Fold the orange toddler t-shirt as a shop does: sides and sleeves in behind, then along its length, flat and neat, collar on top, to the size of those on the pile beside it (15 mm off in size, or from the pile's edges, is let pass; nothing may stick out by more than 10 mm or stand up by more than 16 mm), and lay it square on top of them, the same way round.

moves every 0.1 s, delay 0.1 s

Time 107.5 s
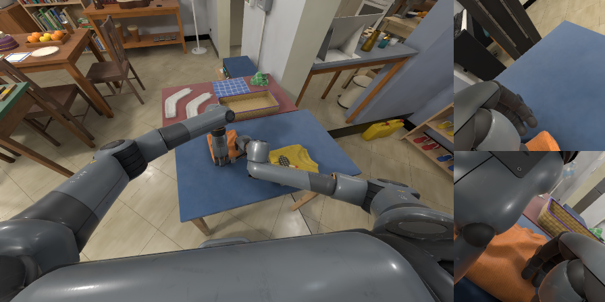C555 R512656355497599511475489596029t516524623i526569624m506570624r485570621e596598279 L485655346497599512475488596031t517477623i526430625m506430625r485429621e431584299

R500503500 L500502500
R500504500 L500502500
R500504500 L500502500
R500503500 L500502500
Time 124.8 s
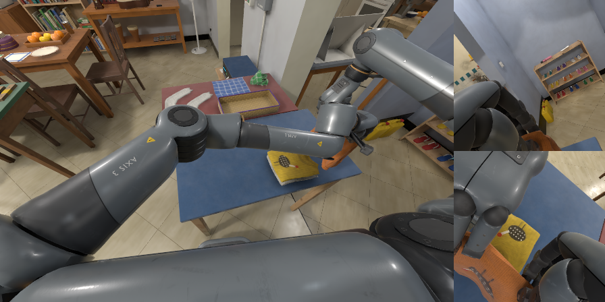C555 R595600359539592510411540477002t519540622i525559625m506558624r487552621e615552279 L602599332539591510420539454003t514462623i524444625m506442625r487447622e475559299

R499506501501500499500 L499506500e499500500
R499509501 L499508501e499502499
R498510501501499499500 L499509501500500499500e500503500
R496511500500499498500 L498510500e498506500
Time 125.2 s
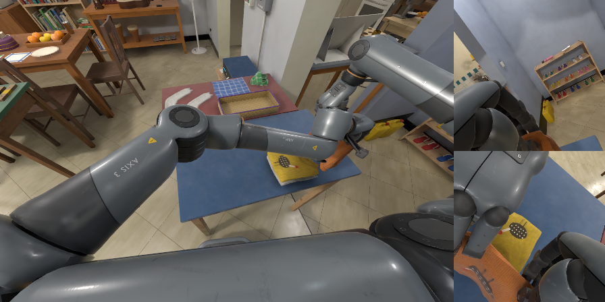C555 R595604360540591510412542478002t519540622i525559625m506558624r487552621e615553279 L601602332540591511421540453003t514462623i524444625m506442625r487447622e475559299

R494511500500500498500 L496511500500500498500e495508501
R491510499501500498500 L492510498500500497500e489508503
R487509497501500498500 L488510497501500498500e486506505
R486508497501500498500 L487509496501501498500e484506505
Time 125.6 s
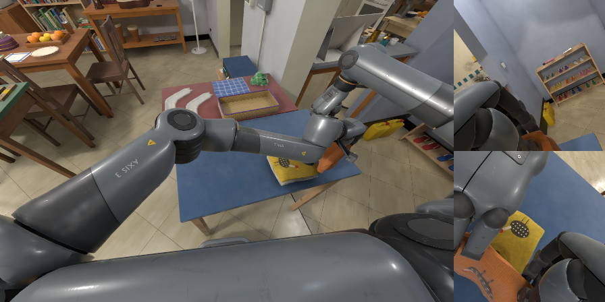C555 R592608359543590511413544478002t519540622i525559625m506558624r487552621e615555279 L599607332543590511422543454003t514462623i524444625m506442625r487447622e472562300

R486508497501500498500 L487509497501501497500e485507505
R487508497501500497500 L487510496501501498500e485507504
R487509497501500497500 L487510496501502498500e486507504
R487509497500500498500 L487509497501502498500
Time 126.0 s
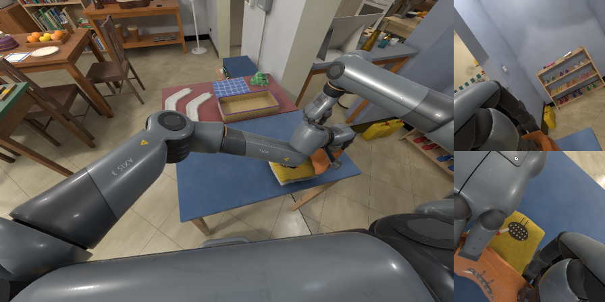C555 R586612358546588512415548478002t519540622i525559625m506558624r487552621e615556279 L594611330545588512423546456003t514462623i524444625m506442625r487447622e466565302

R487509497500500498500 L488509496501502498500
R487509497501500497500 L488509496501501497500
R487509497501500497500 L488509496501501497500
R488509497501500497500 L488509497501501497500
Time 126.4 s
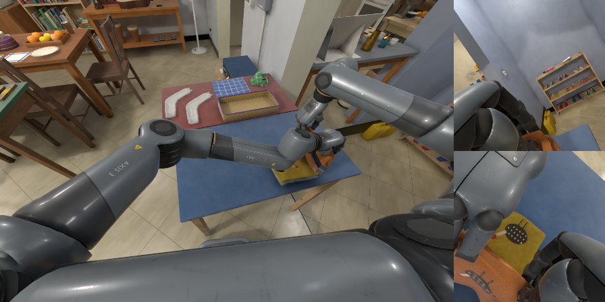C555 R581616357550586513417551479002t519540622i525559625m506558624r487552621e614558280 L588615329549586513424550458003t514462623i524444625m506442625r487447622e459571302

R488510497501500498500 L489510497501501497500
R488510497501500498500 L489511497501500498500
R488510498501500497500 L489510496501500498500
R489510498501500497500 L489509496501501497500
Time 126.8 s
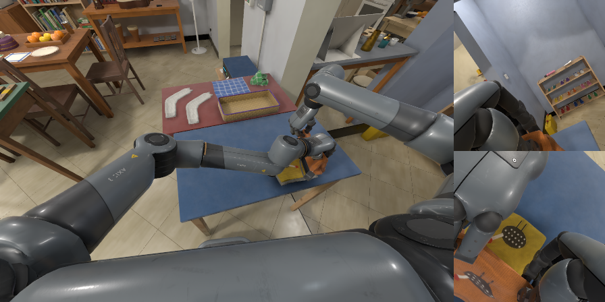C555 R576620355553584514419555480002t519540622i525559625m506558624r487552621e613561281 L583619328552584514425553460003t514462623i524444625m506442625r487447622e453580300

R489509497 L489509497501501497500
R490508498500500498500 L491509497501501498500
R492507498500500498500 L492508497501501498500
R494505499501499498500 L494506498
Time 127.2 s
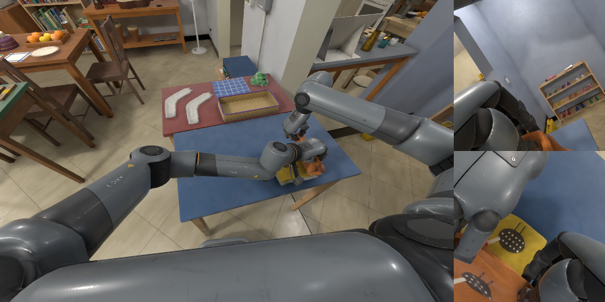C555 R571625354556582514421558480002t519540622i525559625m506558624r487552621e612564283 L579624327556582515427557463003t514462623i524444625m506442625r487447622e447589296

R495505499 L496505498500500499500
R496503499 L497503499
R498502499 L498502499500500499500
hold
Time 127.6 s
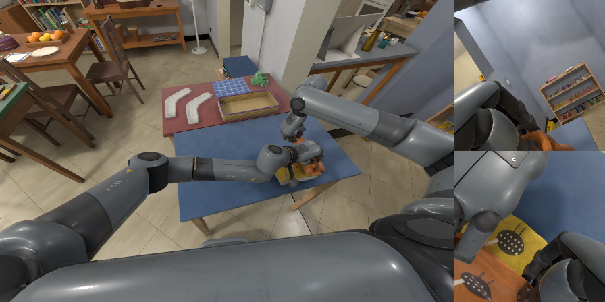C555 R570626354557581515422559480002t519540622i525559625m506558624r487552621e611565284 L577625326557581515427558463003t514462623i524444625m506442625r487447622e446592295

hold
hold
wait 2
R498500500500500499500 L499500500
R497501500 L497501500
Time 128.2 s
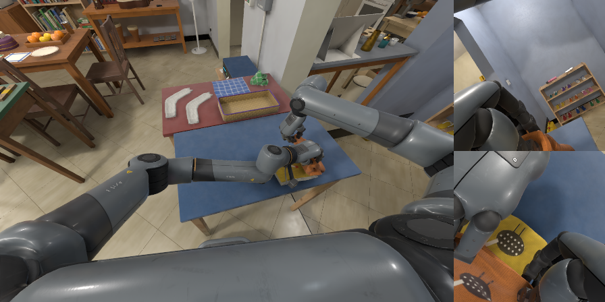C555 R569626354557581515422559480002t519540622i525559625m506558624r487552621e611565284 L577625326557581515427558463003t514462623i524444625m506442625r487447622e445592294

R495502500500500499500 L495503499501500499500
R493503499500501498500 L493504499501500498500
R491504498501501497500 L492505498501501497500
R489506498501500497500 L490506498501501497500
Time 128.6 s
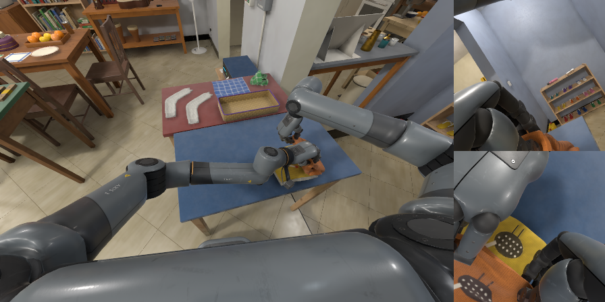C555 R567627353559579515423561480002t519540622i525559625m506558624r487552621e610566285 L575627326558580516428560464003t514462623i524444625m506442625r487447622e444595292

R488507497501500497500 L489507498502501497500
R488508497501500497500 L489508498502501497500
R488508497501500497500 L489509498501501497500
R488508498501500497500 L489510498501501497500
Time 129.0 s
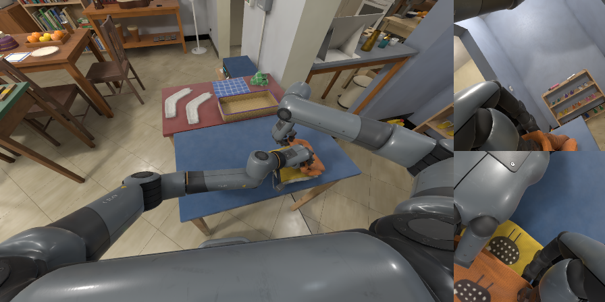C555 R562631352563576516426565481002t518540622i525559625m506558624r487552621e608569287 L570630325562577516430563467003t514462623i524444625m506442625r487448622e440602286

R488509498501500497500 L489509498502501496500
R489509497501500496500 L489510498502501496500
R489509497500500496500 L490510498501501497500
R490510498500500497500 L490510498501500497500
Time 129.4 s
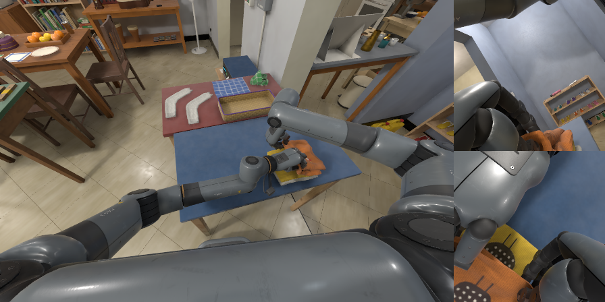C555 R558634351567573517430569482002t518540622i525559625m506558624r487552621e605573289 L566634324566573517433568469003t514462623i524444625m506442625r487448622e437610277

R490511498501500497500 L490511498502500497500
R490511497501500497500 L490511498502500497500
R491510497501499497500 L491510497501501497500
R492509498501499497500 L492510497501501498500
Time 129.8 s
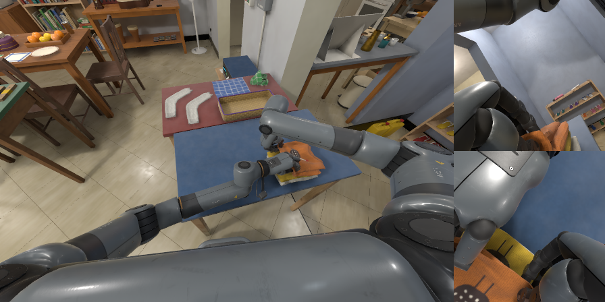C555 R553640350570569518433573483002t518540622i525558625m506558624r487552621e600577292 L561639323570569518436572472003t515462623i524444625m506442625r487448622e437617266

R493508499501500498500 L493509498501500498500
R494507499 L495507499501500498500
R497505499500500499500 L497504499
R498503499 L499502499
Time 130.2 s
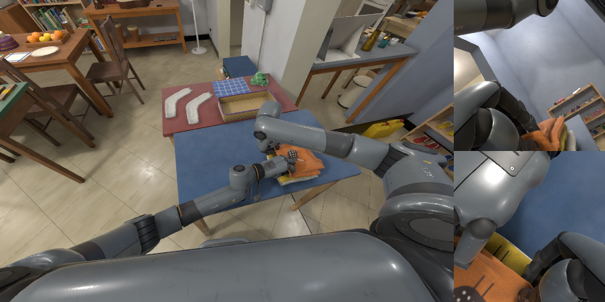C555 R551642350572567518435574483002t518540622i525558625m506558624r487552621e599579293 L559642322572567519438574473003t515462623i524444625m506442625r487448622e437619261

hold
L499501500
hold
hold
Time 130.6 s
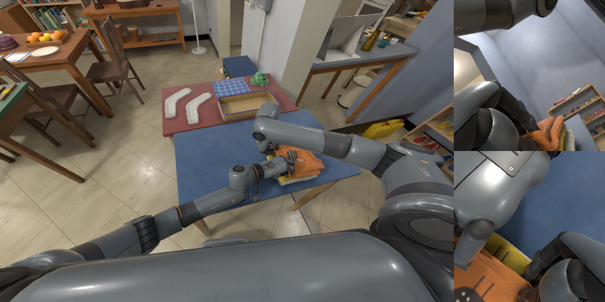C555 R551643349572567518435574483002t518540622i525558625m506558624r487552621e598579294 L559643322572567519438574473003t515462623i524444625m506442625r487448622e437620261

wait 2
L500500499500500499500
R499501499500500499500 L499500499
R498502499501500498500 L498501499501500498500
R497503499501500498500 L497503500501501498500
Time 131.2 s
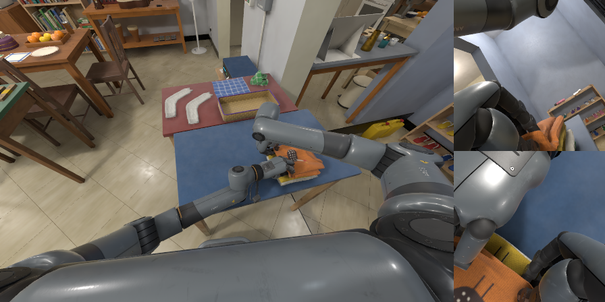C555 R550643349573566518436575483002t518540622i525558625m506558624r487552621e598579294 L558643322572566519439574473003t515462623i524444625m506442625r487448622e437620260

R497503499501500497500 L497504499501501497500e506504489
R497503499501500497500 L497504499502500497500e507505487
R496503499501500497500 L497503499502500497500e505504489
R496503499501500497500 L497503499501501497500e504503492
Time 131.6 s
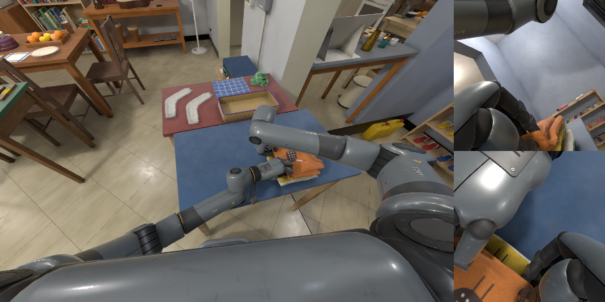C555 R549645349575563519439578485002t518540622i525558625m506558624r487552621e596580294 L557644322575563520442577476003t515462623i524444625m506442625r487448622e439622255

R496503499501500497500 L496504499501501497500
R496503499501500497500 L496503499501501497500
R497503499501500497500 L497503498501500497500
R497503499 L498503499501500498500
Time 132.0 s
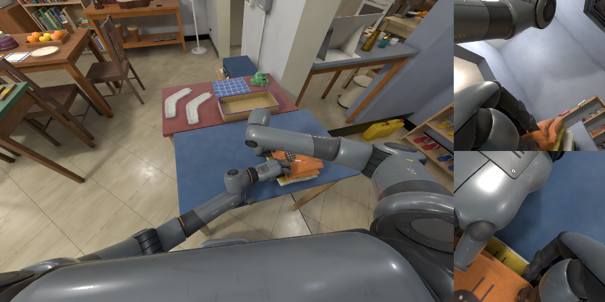C555 R548646348578559520443581486002t518540622i525558625m506558624r487552621e594582296 L556646321578559520445581478003t515462623i524444625m506442625r487448622e441623251

R498502499500500498500 L499502499
L499502500501501499500
R499501500 L499501500
hold
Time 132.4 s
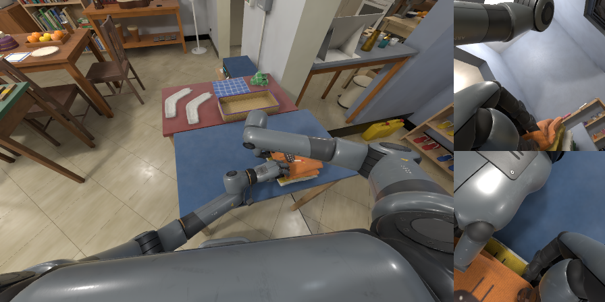C555 R547647348580557520445582486002t518540622i525558625m506558624r487552621e593583296 L555646321580557520446582479003t515462623i524444625m506442625r487448622e442623251

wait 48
Ri499488496m500495498 Lt504483494
R500499500t500509497i499491497m500497499r500502500 L500499499t503487496i499508497m500505498r500499499
R499498499t499497500i500501499m500503500r499509500 L499499499t503500499i500498499m500497499r499492500
R498498499t499494501i500502500 L498499499t502503501m500498500r499493499
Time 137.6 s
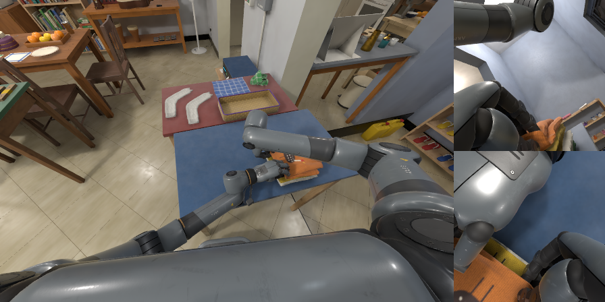C555 R547647348579557520445582486002t518540622i524558625m506558624r487552621e593583296 L555646321579557520446582479003t515462623i524443625m506442625r487448622e442623251

R497499499t499488501i501508500m500508500r499509500 L497499499t502510501i501492500m500493500r499491499
R496499499t499488501r499507500 L497499499t501510501i501491500m500493500r499492500
R497500499t500493501i500505500m500504500 L497499499m500495500
R497500499t500498500r500503500 L496499499t500501500i500499500m500499500r500498500
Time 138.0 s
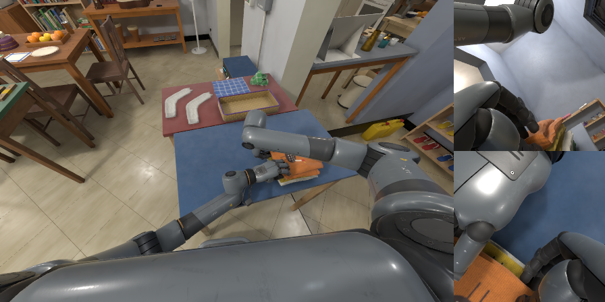C555 R546646348579557520444582486021t517528623i525565625m506566624r486564621e592583297 L554646321579557520446582479021t517472624i525435624m506435625r486436621e440623250

R495500499 L494500499t499500500i500501500r500499500
R492499498r500501500 L492500498t500499500i500501500m500500499r500499500
R490499498 L490499498m500499500
R489499498m500501500 L490499498t500501500i500499500r500499500
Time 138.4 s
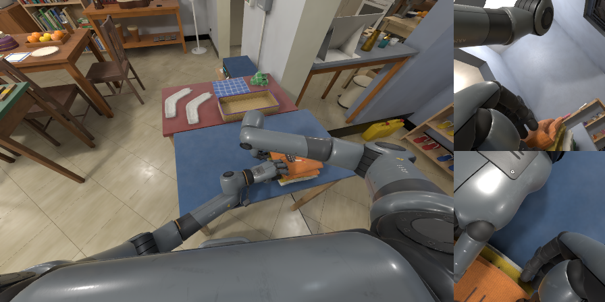C555 R544646347580557520445582486022t517527623i525566625m506566624r486566621e591583297 L552646320579557520446582479022t517472624i525434624m506435624r486434621e438623250

R490499497 L490499498t500501500
R491499497 L491499497r500499500
R492499498500500501500 L492499497499500502500
R493498498500500503500t500499500i500501500r500501500 L493498498499500505500
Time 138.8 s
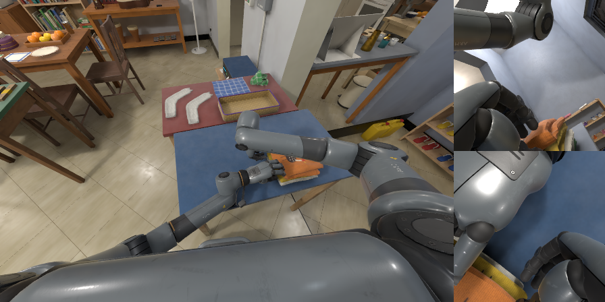C555 R540646346580557520445582486023t517527623i525566625m506567624r486566621e588585299 L547645319579557520446582479023t517473624i525434624m506434625r486433621e434623248

R493496498499500505500 L494496499499501509500
R494494498498500506500m500501500 L494493498499502512500i500499500m500499500
R494492499498500506500 L495491498498502513500
R494491499499500506500 L495491498498502513500
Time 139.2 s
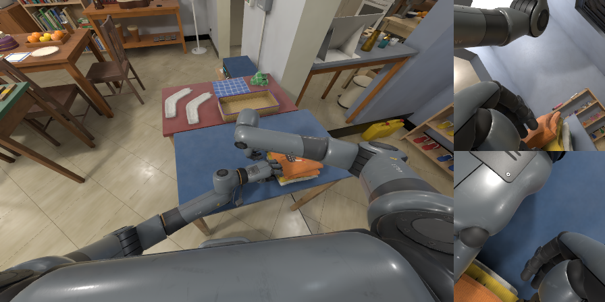C555 R536644345576562519439578485024t517527623i525567625m506567624r486567621e589585299 L544644318572567518436574479023t517473624i525433624m506433625r486433621e425620256

R495491499499499506500 L496491498499502512500
R497491499499499505500 L496491499499502511500t500501500r500499500
R498493499499500503500 L497493499499501508500
R499496499499501502500 L498496500499501505500
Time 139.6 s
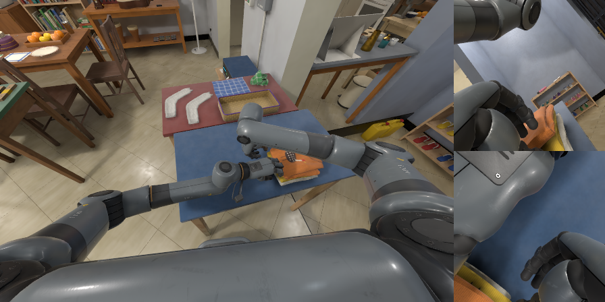C555 R534640345570569519433572483024t517527623i525567625m506568624r486567621e591583298 L542640318559579515423561479024t517473624i525433625m506433625r486433621e414604277

hold
L500499499
hold
hold
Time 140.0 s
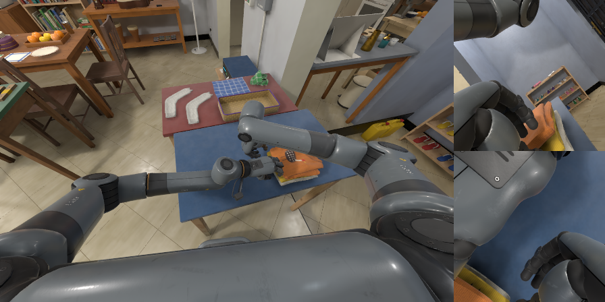C555 R534639344569570518432571483024t517527623i525567625m506568624r486567621e591583297 L542639318555582514421557479025t517474624i525433625m506433625r486432621e413598283

R501499500500500501500 L501499501500500501500
R503498501t500499500i500501500r500501500 L502498501499500502500t500501500i500499500m500499500
R506496501499500502500 L504497500498500504500
R509495501499500503500m500501500 L505497500498500506500t500501500i500499500m500499500r500499500
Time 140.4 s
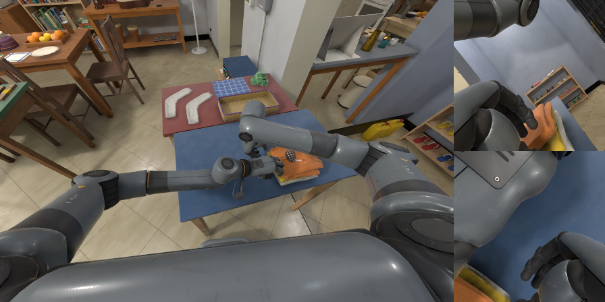C555 R534639345568571518431570483025t517526623i525567625m506568624r486567621e592583297 L542639318554583514420556479025t517474624i525432625m506432625r486432621e414596285

R512494501498500504500e512491495 L507496501497501508500
R514493502497501505500t500499500i500501500r500501500 L508495502496501511500t500501500i500499500m500499500r500498500
R516491503497501506500 L509495502496501513500
R517493502497501507500 L509496502496501513500t500502500i500498500m500498500r500498500
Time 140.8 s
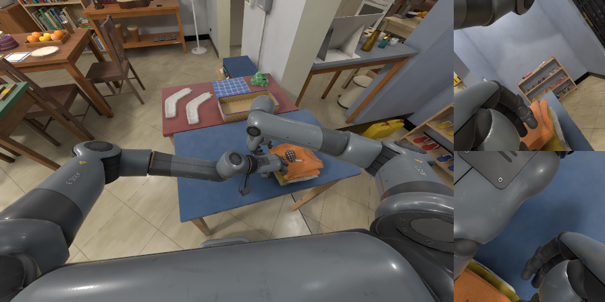C555 R539636345564575515427566481026t517526623i525568625m506568624r486568621e596580295 L545637318544589509414545477027t516475624i525431625m506431625r485431621e420579298

R517494501497501507500 L509496502496500513500r500499500
R516495501497501506500t500499500i500501500m500501500r500501500 L508496503496500514500t500502500i500498500m500498500r500499500
R515496502497501506500 L508497503496501514500r500499500
R515498502497501507500m500501500 L509498503496501514500t500502500i500499500m500499500
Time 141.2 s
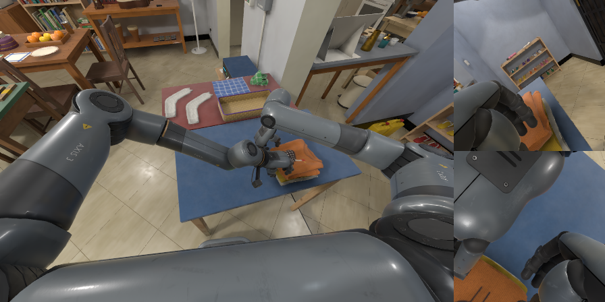C555 R546634346556582511421557479027t517525623i526569625m506569624r485569621e602577290 L548636319526597503407526475031t516477624i526429625m506429625r485429621e435554308

R515498502498501506500 L509499503496500514500m500499500r500499500
R514500501498500506500t500499500 L508499503496500514500i500499500m500499500r500499500
R514501501497500505500 L508500503496500513500
R512502501498501505500 L508501503496500512500
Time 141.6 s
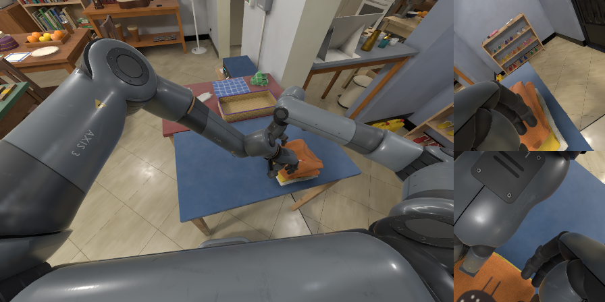C555 R551633347548587507415548478029t517524623i526570625m506570624r485570621e606574286 L551635320506600496403504475034t516478624i526428625m506428625r485428621e456534306

R507501502499501503500 L505501501498500508500e526491489
Le506501498
R499500500 Le496505503
Le494506504
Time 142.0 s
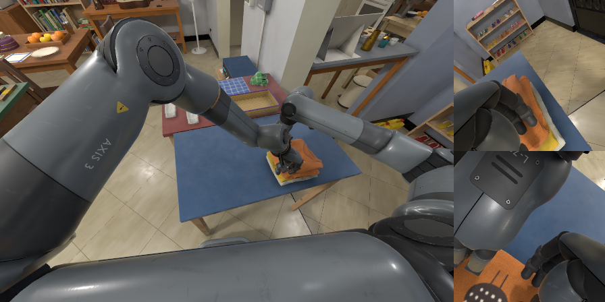C555 R555634347544590505413544478029t517524623i526570625m506570624r485570621e607574285 L553636320494600492404492475034t516478624i526428625m506428625r485428621e467529301

L500499500e493509505
Le493510505
Le494509504
R502501500500500501500i500501500m500501500r500501500 L501501501498500503500t500501500i500499500m500499500r500499500
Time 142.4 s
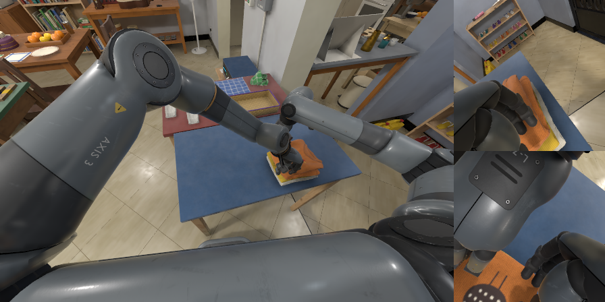C555 R555634347544590505413544478029t517524623i526570625m506570624r485570621e608574285 L553636320494600492404492475034t516478624i526428625m506428625r485428621e465533303

R507503501499500503500 L504502502497500508500e514506496
R509504501498500504500 L507502501497500509500e514509496
R506502500 L505501500498500505500e505511500
Le495513504
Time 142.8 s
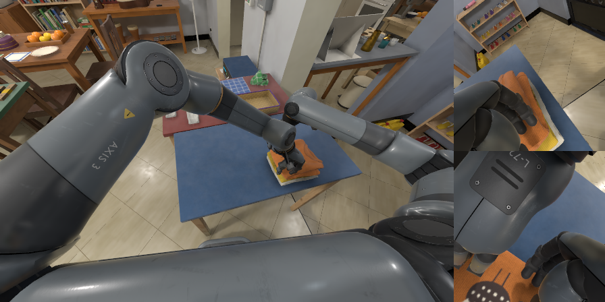C555 R557635347541591504412541477030t517524623i526570625m506570624r485571621e609574283 L555636321485598489405483475036t516479624i526427625m506427625r485427621e468536302

L499499500e489516506
Le488518506
Le489518505
L501500499e489520505
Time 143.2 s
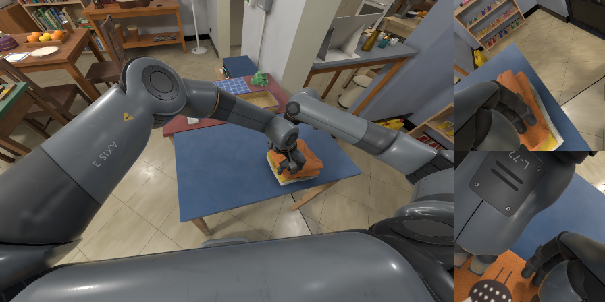C555 R557635347541591503411540477030t517524623i526570625m506570625r485571621e609574283 L555636321484598488405482475036t516479624i526427625m506427625r485427621e465542304

Le491522503
R503503500499500501500 L502501501499500504500e501518499
R506506500498500503500t500499500 L505503502498500508500t501501500
R508506501498500504500 L506505502497500509500
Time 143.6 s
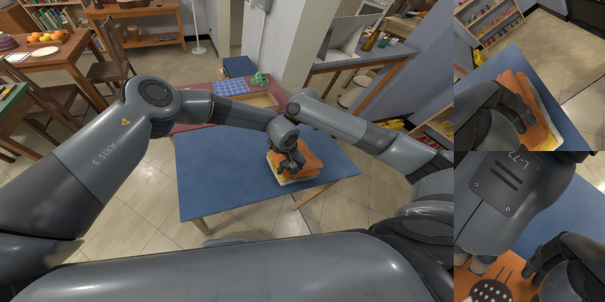C555 R558636347540592503411540477030t517524623i526570625m506570625r485571621e609574283 L555637321482598487405479475036t516479624i526427625m506427625r485427621e462551305

R508506501499501503500 L506504500498500508500
R505504500499501502500 L504502500499500506500
R502502500 L502501500499500504500
R500500500500500501500
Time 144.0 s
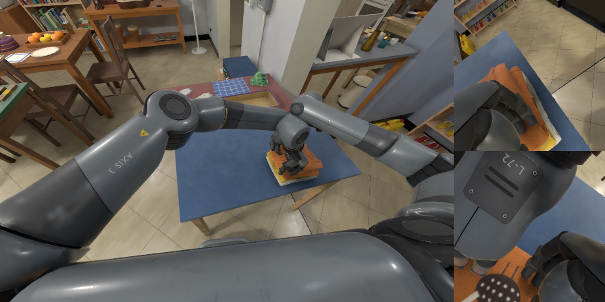C555 R560639347536593500409535477031t516523623i526570625m506570625r485571621e609575282 L556639321471594484409467476037t517480624i526427625m506427625r485427621e469554302

R500500500
hold
hold
hold
